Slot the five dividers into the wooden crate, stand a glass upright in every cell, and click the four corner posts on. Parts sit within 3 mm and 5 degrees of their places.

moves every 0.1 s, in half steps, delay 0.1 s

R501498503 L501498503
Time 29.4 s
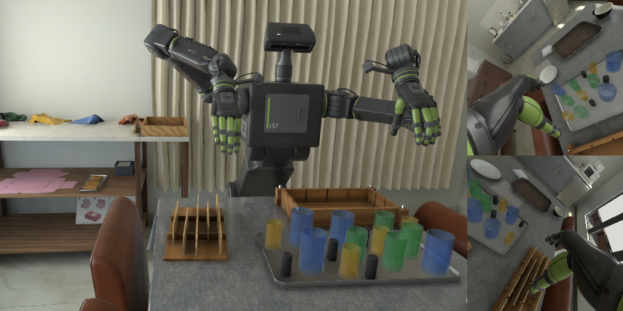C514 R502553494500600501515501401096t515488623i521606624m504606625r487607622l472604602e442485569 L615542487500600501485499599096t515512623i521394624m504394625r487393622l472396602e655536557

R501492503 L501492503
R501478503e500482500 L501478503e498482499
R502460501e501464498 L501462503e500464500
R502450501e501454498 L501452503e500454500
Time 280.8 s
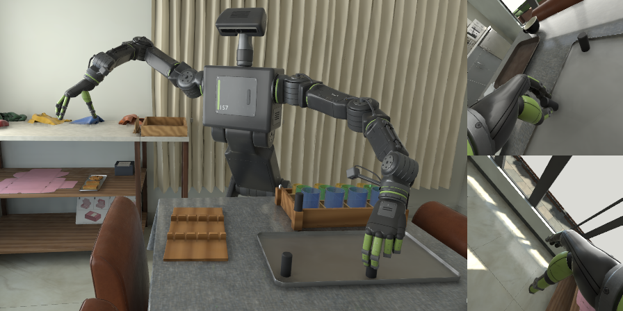C514 R360554596500600501413501451096t515488623i521606624m504606625r487607622l472604602e400488681 L586605442501600500553499585015t514468623i524438625m506439625r490460561l479460556e600533532

L508430522500526500500
L514424542500528500500r500499497l500499498
L522424562500528500500
L530432583502530501500e577464561
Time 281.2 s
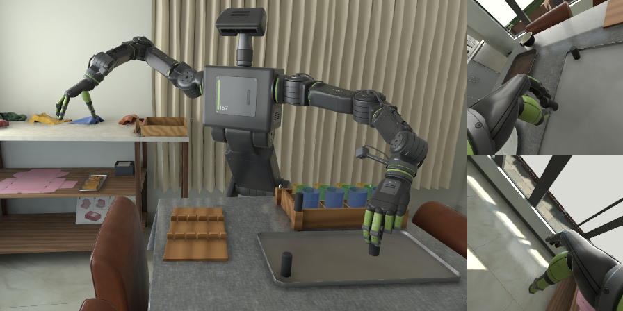C514 R360554596500600501413501451096t515488623i521606624m504606625r487607622l472604602e400488681 L587592446501600500566499575015t514468624i524438625m505439625r490460558l478460553e607527536

L535444601502530501500r500499499l500499498e578472574
L538456612502530501500
L538466615502530501500
L537478616502530501500r500498499
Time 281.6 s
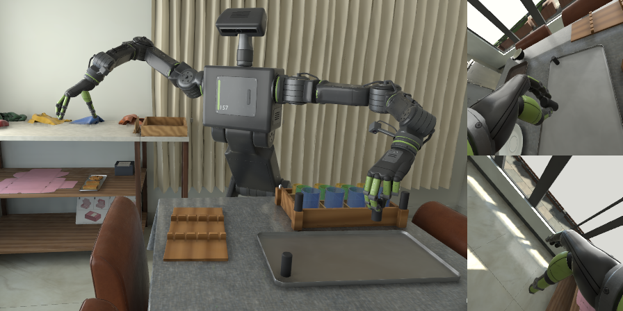C514 R360554596500600500413500451096t515488623i521606624m504606625r487607622l472604602e400488681 L594579466501600500581499559015t514468624i524438625m505439625r490458556l478458551e624522551

L539484617502530501500
L539490617502530501500
L539492617502530501500
L539496617503530502500e527512588
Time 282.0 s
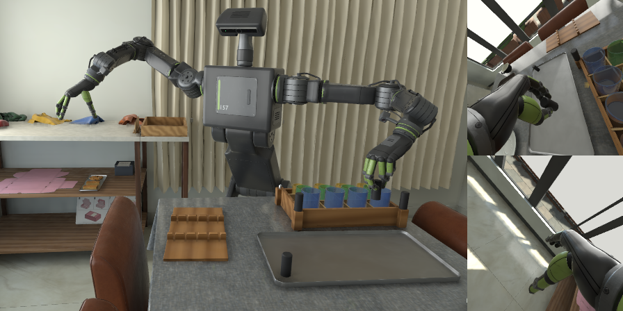C514 R360554596500600500413501451096t515488623i521606624m504606625r487607622l472604602e400488681 L602576491501600499592500540015t514468624i524438625m505439625r490457556l478458551e635522571

L540498616504530500500e519516588
L540502616503530499500e515514588
L540502616502530501500e509508589
L539508617503530499500e504510590
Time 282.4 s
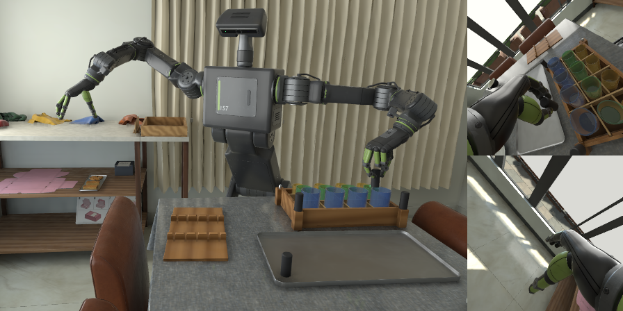C514 R360554596500600500413500451096t515488623i521606624m504606625r487607622l472604602e400489681 L610575516500600499598500519015t514468624i524438625m505439625r490457556l478458550e640525591

L539508617503528499500
L540512616503530499500
L538514612502530501500t506468486i496519492
L534518603503530502500
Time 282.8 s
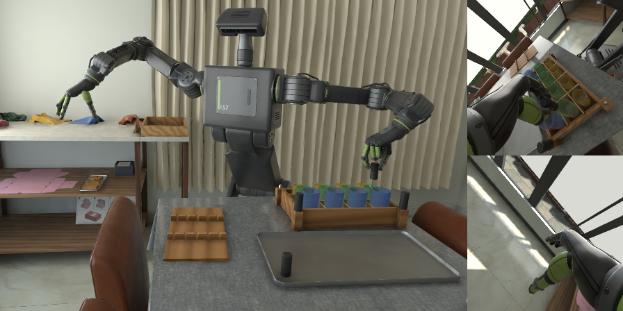C514 R360554596500600500413500451096t515488623i521606624m504606625r487607622l472604602e400488681 L619577542501600499600499497015t514468624i524438625m505439625r490457556l478458550e640526610

L530522590503530499500
L525528573503530499500
L519532555503528499500e494482525
L513530532503520499500e498480511
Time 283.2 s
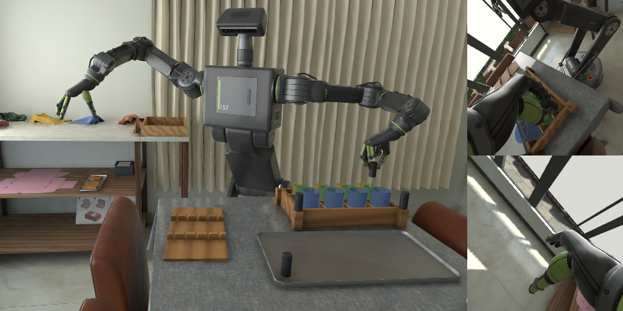C514 R360554597500600500413500451096t515488623i521606624m504606625r487607622l472604602e400488681 L625581562500600499597500475015t515469624i523438625m505440625r490457556l478458550e637526623

L506526516502512501500e500490500
L502516504500506500500
L500506500
hold
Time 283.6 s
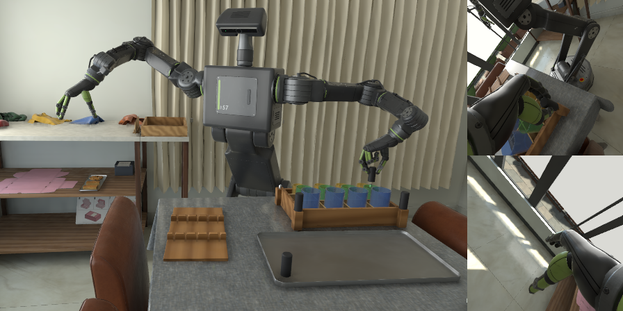C514 R360554596500600500413500451096t515488623i521606624m504606625r487607622l472604602e400488681 L627587567500600500594500465015t515469624i523438625m505440625r490457556l478458550e637523624

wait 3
Lt504468486m500515493
L498500496
hold
L498500496
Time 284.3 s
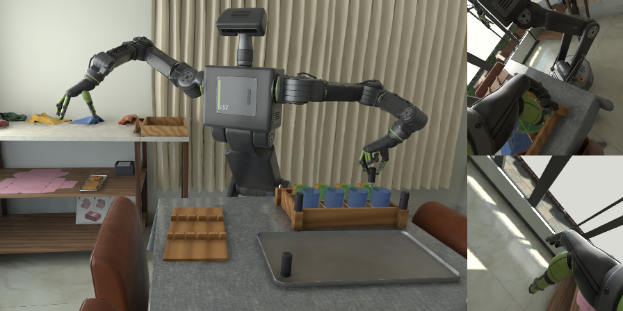C514 R360554596500600500413500451096t515488623i521606624m504606625r487607622l472604602e400488681 L627587567500600500594500465015t515469624i523438625m505440625r490457556l478458550e637523624

hold
hold
L499504497504500500500
L500508496506500502500
L500510496
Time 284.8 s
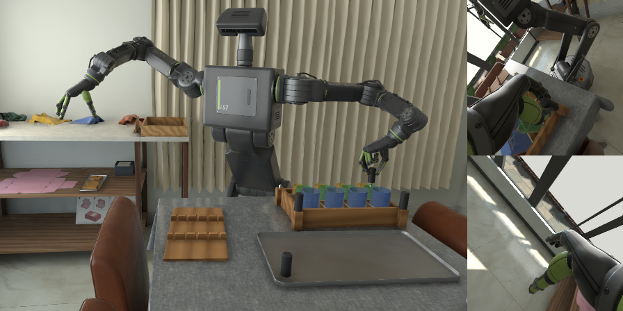C514 R360554596500600500413500451096t515488623i521606624m504606625r487607622l472604602e400488681 L627588566500600501594500465015t515469624i523438625m505440625r490457556l478458550e637524623

L499510497t503468486
L498510499
L498512499
L499512497
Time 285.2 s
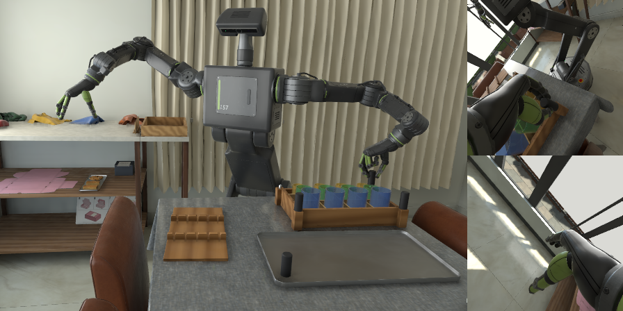C514 R360554596500600500413500451096t515488623i521606624m504606625r487607622l472604602e400488681 L627590566499600503593502465015t514469624i523438625m505440625r490457556l478458550e638524622

L499512497
L498514499
L498518499
L501518498
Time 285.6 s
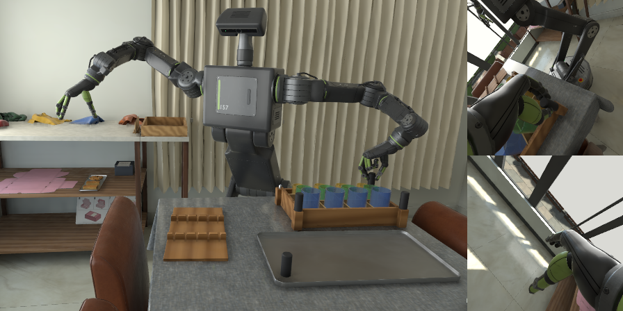C514 R360554597500600500413500451096t515488623i521606624m504606625r487607622l472604602e400488681 L627592566499600502594502465015t514469624i523438625m505440625r490457556l478458550e638524621

L499518497t505467486i498517494
hold
hold
L499508497
L499500497
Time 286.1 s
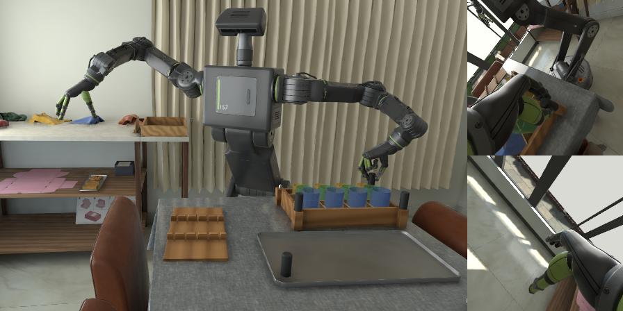C514 R359554597500600500413501451096t515488623i521606624m504606625r487607622l472604602e399488681 L627593566499600502594501465015t515469624i523439625m505441624r490457556l478458550e638524621

L499498497
L499496497
hold
hold
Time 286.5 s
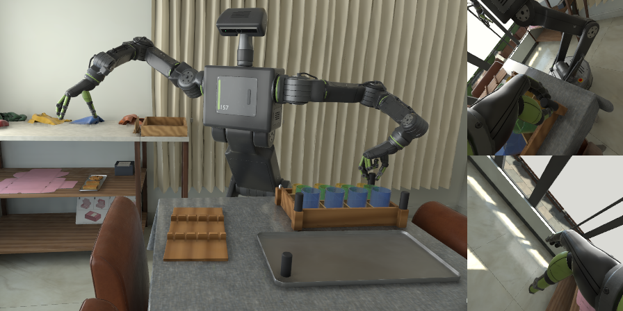C514 R360554596500600500413500451096t515488623i521606624m504606625r487607622l472604602e400488681 L627592566499600503593502465015t515469624i523438625m505440625r490457556l478458550e638524621

Lt502483494i499509497m500508496
L498498499t500501500i500501500m500501500
Lt500502500i500498500m500498500
L499494497t500503500i499496500m500496500
L499480497501498498500t500508500i500490500m500488500r500501502l500501501
L494466494501494498500t500509500i500490500r500504504l501502505
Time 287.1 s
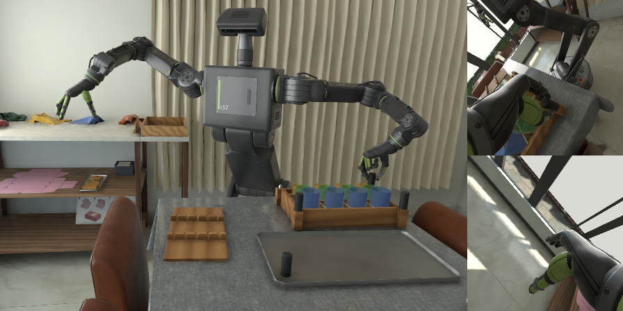C514 R360554596500600500413500451096t515488623i521606624m504606625r487607622l472604602e400488681 L627592566499600502593502465021t515472624i523435626m505438625r490457556l478458550e638524621

L478470472500486500500t500506500i501494500m501493500r500501505l500501504
L460482444500480500500t500502500i500499500r500501503l501502504e506510475
L442490420500476500500i500501500r500499504l501501504
L432494406500474500500l501501504
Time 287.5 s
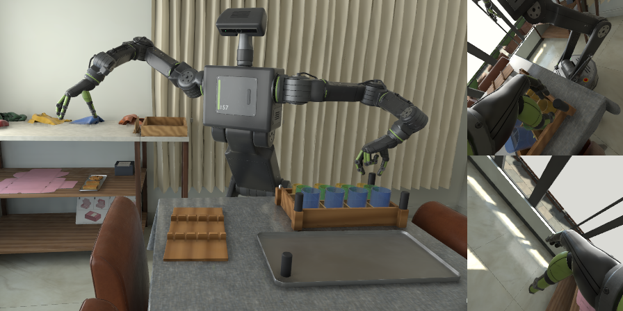C514 R360554597500600500413500451096t515488623i521606624m504606625r487607622l472604602e400488681 L622586560500600503596501473038t515480624i523427626m506427625r490459561l478460555e638524619

L425496398500474500500t500499500r499500503
L423496394499474502500
L422496393497474501500r500500502l500500501
L420498394498474499500r500500501
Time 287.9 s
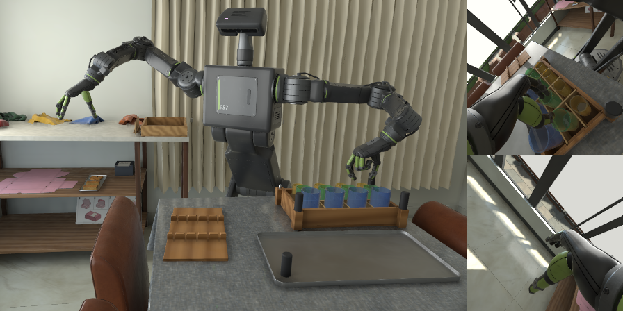C514 R360554596500600500413500451096t515488623i521606624m504606625r487607622l472604602e400488681 L607585539499600503600501492037t515479624i523427626m506427625r490459564l479461559e641524603

L420500394498474499500r500501501e490504408
L422500393497472501500
L423498391497472501500
L422500393498474499500
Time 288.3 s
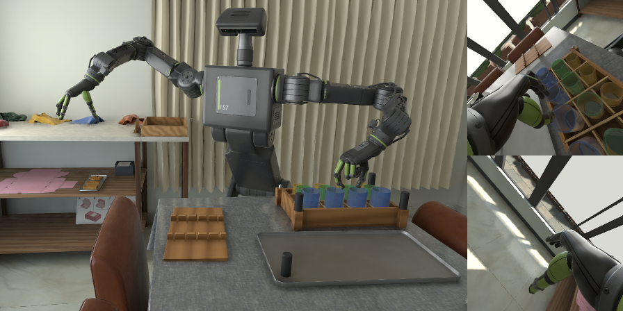C514 R360554596500600500413500451096t515488623i521606624m504606625r487607622l472604602e400488681 L591585516499600502599501512037t515479624i523427626m506427625r490460566l479461560e639524583

L422500393498474499500
L423502394498474499500
L423502394497474498500
L422504395496474500500
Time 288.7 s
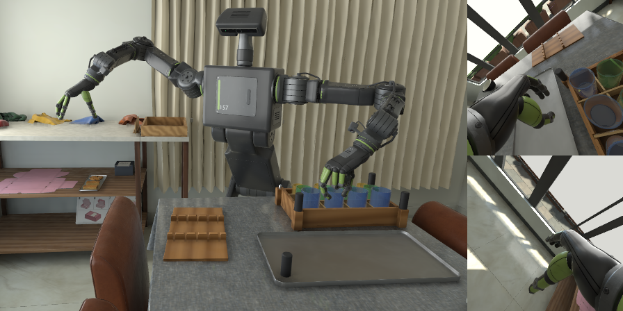C514 R360554596500600500413500451096t515488623i521606624m504606625r487607622l472604602e400488681 L574586493499600503595500531037t515479624i523427626m506427625r490460566l479461560e631522561

L423506394497474501500e433496412
L425508395498474499500e420496413
L425510395497472498500e411500419
L425514398497472498500e404504427
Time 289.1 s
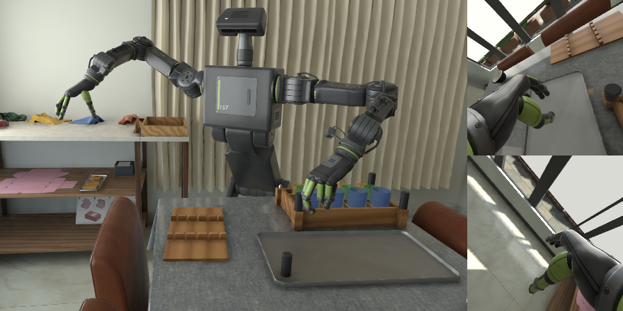C514 R360554596500600500413500451096t515488623i521606624m504606625r487607622l472604602e400488681 L557587470499600502588500548037t515479624i523427626m506427625r490460566l479461560e615522542

L431518404498474499500e397508434
L439522413498474499500
L452528431497474498500
L464530446497474498500
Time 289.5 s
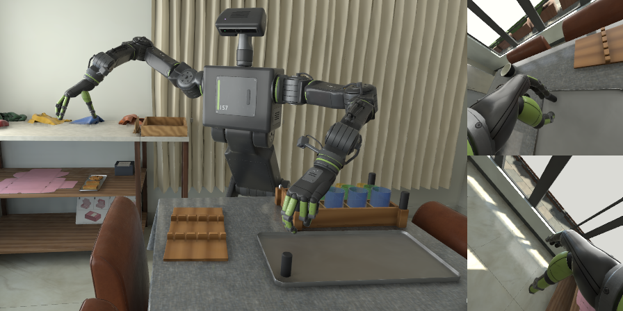C514 R359554596500600501413501451096t515488623i521606624m504606625r487607622l472604602e400488681 L542591450500600502576499565037t515479624i523427626m506427625r490460566l479461560e594524528

L479530465497480498500
L490526482498488499500
L499518494498494499500
L501506498
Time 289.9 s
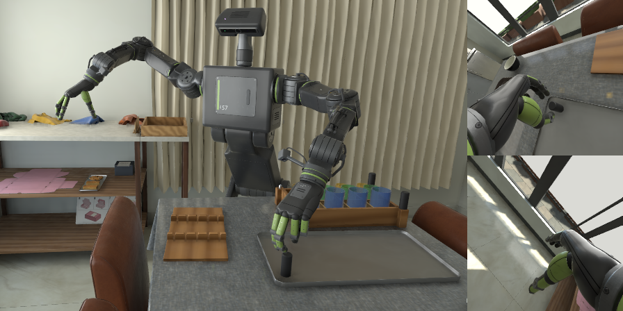C514 R359554596500600500413501451096t515488623i521606624m504606625r487607622l472604602e400488681 L536598441500600501566499575037t515479624i523427626m506427625r490460566l479461560e582528524

hold
L502500501
L502500501
hold
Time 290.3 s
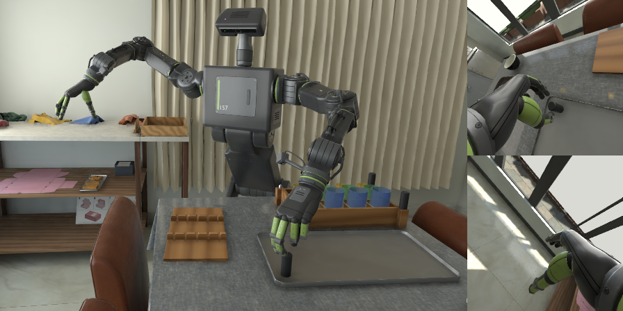C514 R360554596500600500413501451096t515488623i521606624m504606625r487607622l472604602e400488681 L536599441501600500566499575037t515479624i523427626m506427625r490460566l479461560e582529524

hold
hold
hold
L504498505
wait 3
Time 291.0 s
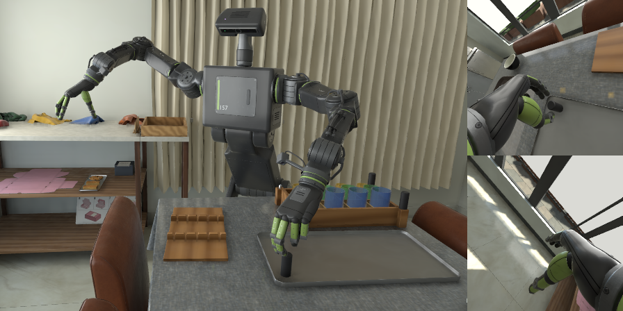C514 R360554596500600500413501451096t515488623i521606624m504606625r487607622l472604602e400488681 L536599441501600500566499575037t515479624i523427626m506427625r490460566l479461560e582528524

L503510502
L502524504
L502532504
L502528501
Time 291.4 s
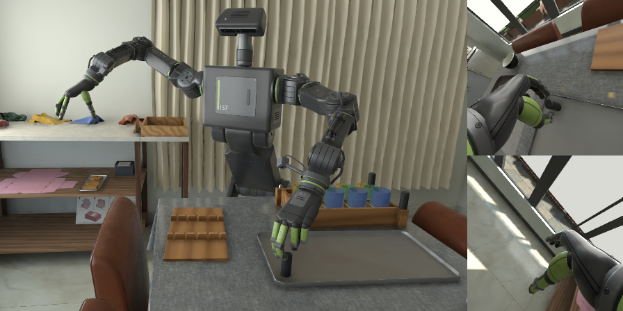C514 R359554596500600500413501451096t515488623i521606624m504606625r487607622l472604602e400488681 L537602442501600500566499575037t515479624i523427626m506427625r490460566l479461560e582530524

L502520501
L500512500
L501506503
hold
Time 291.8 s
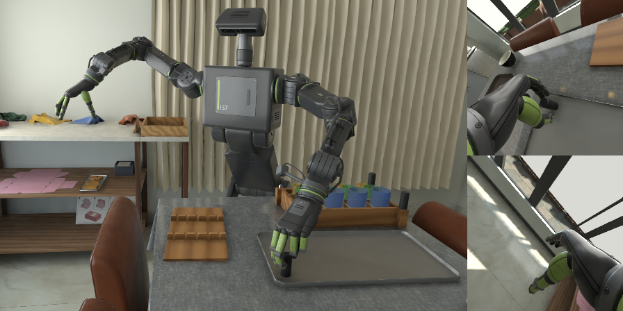C514 R360554596500600500413501451096t515488623i521606624m504606625r487607622l472604602e400488681 L537607442501600500566499575037t515479624i523427626m506427625r490460566l479461560e580533524

hold
hold
Lt500496500i500506500m500505500
hold
Li500506500m500505500
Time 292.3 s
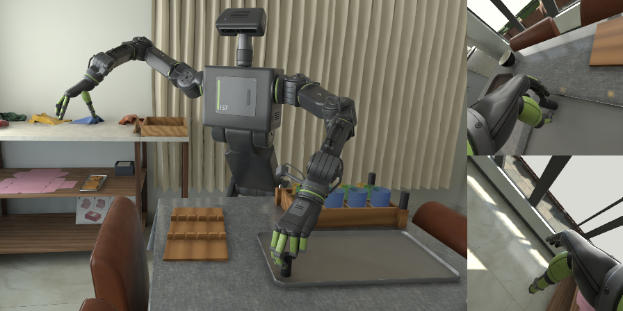C514 R360554596500600500413501451096t515488623i521606624m504606625r487607622l472604602e400488681 L537607442501600500566499575032t515477624i523431626m506430625r490460566l479461560e581534524

Lt500497501i500506500m500505500
Lt500497501i500506500m500505500
Lt500496500i500506500m500505500
Lt500494500i500506500m500505500
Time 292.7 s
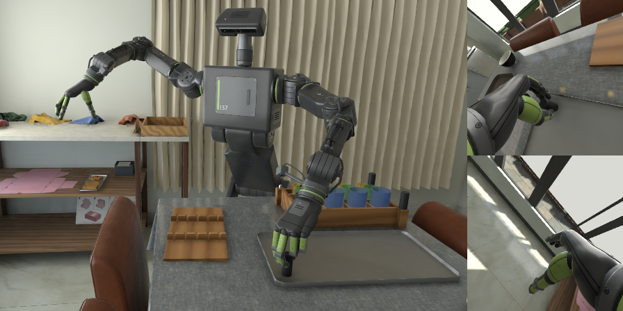C514 R359554596500600500413501451096t515488623i521606624m504606625r487607622l472604602e400488681 L537607442501600500566499575021t515473625i523438626m506436625r490460566l479461560e581534524

Lt500498500i500502500m500505500
Lt501493498i500505498m500503499
Lt502479493i498511496m499508496r500499498l500499498
Lt503468487i497516494m499513493r500500497l501500497
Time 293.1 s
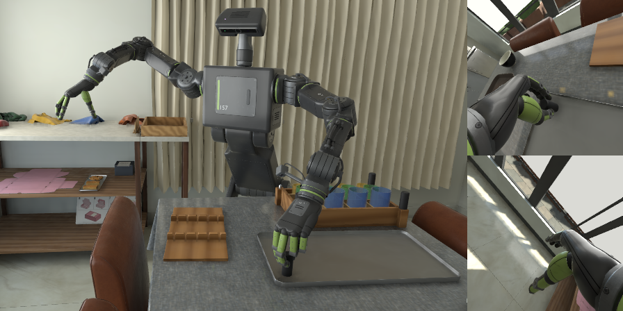C514 R359554596500600500413501451096t515488623i521606624m504606625r487607622l472604602e400488681 L537607442501600500566499575017t515472625i524441626m506439626r490460566l479461560e581533524

Lr500500497l501500497
L502496501i497517493m500514493r500500497l501499497
L502480501500506500500r500500497l501500497
L502462504500516500500r500500497l500500498
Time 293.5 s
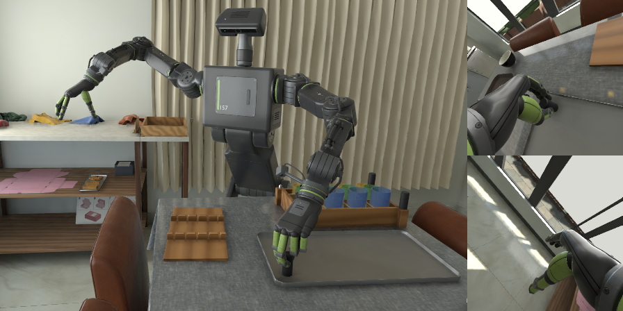C514 R360554596500600500413501451096t515488623i521606624m504606625r487607622l472604602e400488681 L537606442501600500566499575015t515470624i524441626m506439625r490460562l479460556e581533524

L504448517500530500500r500499497l500500498
L503440535500542500500e530474505
L504440560502548501500t503469487m499515492r500499498l500499498e549468512
L508446584502548501500t504466485i496519492m499517491r500499498e569468523
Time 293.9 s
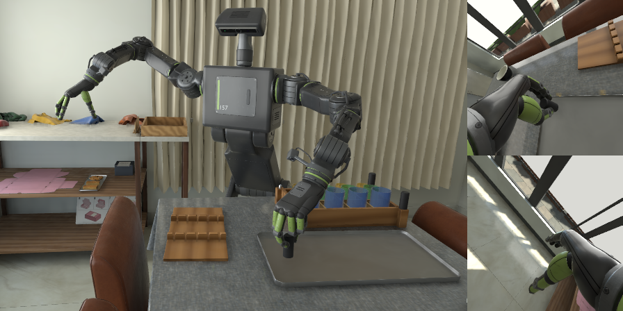C514 R359554596500600501413501451096t515488623i521606624m504606625r487607622l472604602e400488681 L537595446501600500582499557015t515470624i524441626m507439625r490459558l479460553e585530525

L512458603502548501500e578474531
L512466615502548501500i495518492r500499499l500499499
L510478621502548501500
L511484624503548499500
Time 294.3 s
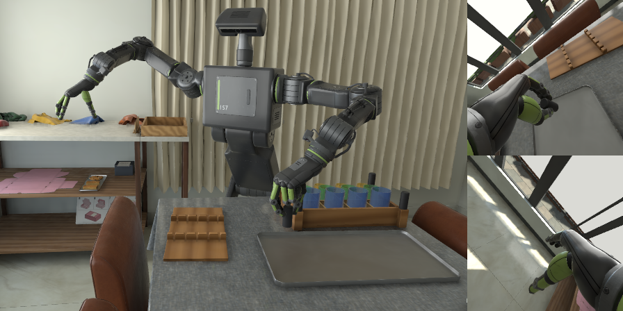C514 R360554596500600500413501451096t515488623i521606624m504606625r487607622l472604602e400488681 L539587469501600500597499525015t515470624i524442626m509439625r490458557l478459551e601524531

L512490626503550499500
L512494626502550501500e551496540
L510496625502548501500e543494537
L510498625503548499500e538498536
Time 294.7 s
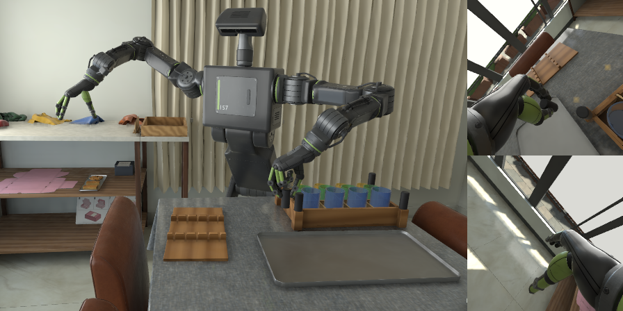C514 R360554596500600500413501451096t515488623i521606624m504606625r487607622l472604602e400488681 L541585495500600499599500489015t514470624i523442626m509439625r490458557l478459551e614523540

L510500625503548499500e533500533
L512502626503548499500t506465484r499499499
L513502625503548499500
L510502621503548499500
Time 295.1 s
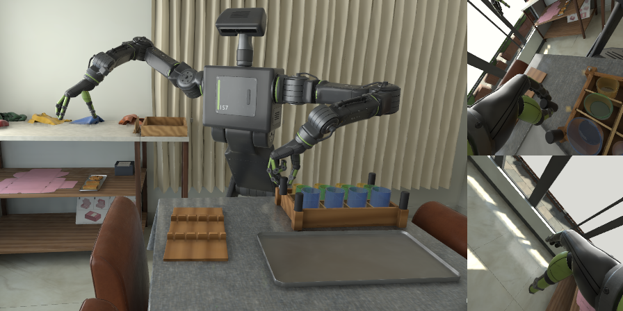C514 R360554596500600500413501451096t515488623i521606624m504606625r487607622l472604602e400488681 L543585522501600499589499455015t515470624i523442626m509439625r490457556l478459551e621523548

L509504612503548499500
L509506601503548499500
L509506586503548499500
L507506571503546499500
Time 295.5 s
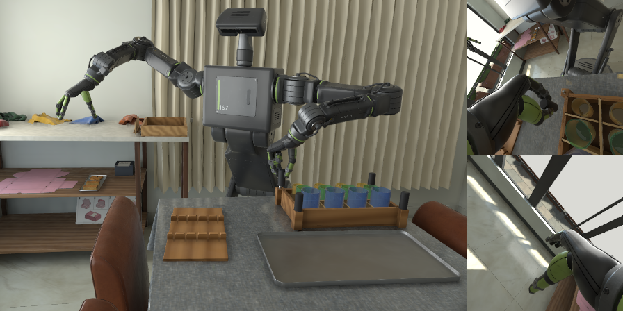C514 R360554596500600500413501451096t515488623i521606624m504606625r487607622l472604602e400488681 L544585544500600500568500426015t515470624i523441626m509439625r489457556l478458551e625524552

L505508548500536500500
L504508531500522500500
L503506518503510499500
hold
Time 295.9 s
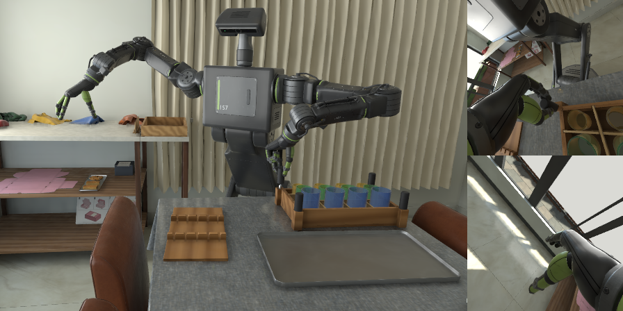C514 R360554596500600500413501451096t515488623i521606624m504606625r487607622l472604602e400488681 L545587554500600500549500413015t515470624i523441626m509439625r489457556l478458551e624525551

hold
L500500500t507465485m497518491
hold
hold
